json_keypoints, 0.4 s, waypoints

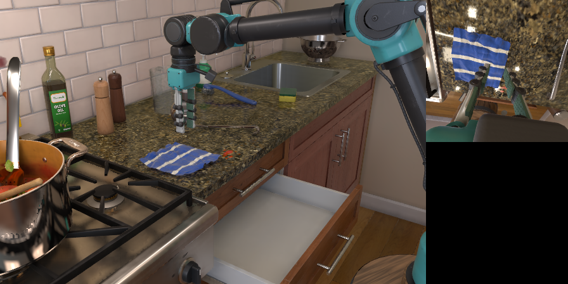R 857 261 1000, 0 0 -100, 41 -91 0, 35. Camera -126 761 1414, 79 -47 -39, -51 -86 0
{"arm": {"points": [857.5, 261.9, 1120.2, 846.0, 286.4, 1000.1, 868.6, 236.6, 1000.2]}}

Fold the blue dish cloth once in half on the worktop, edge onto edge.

{"arm": {"points": [841.7, 246.5, 1051.3, 830.9, 271.6, 931.3, 852.6, 221.4, 931.3]}}
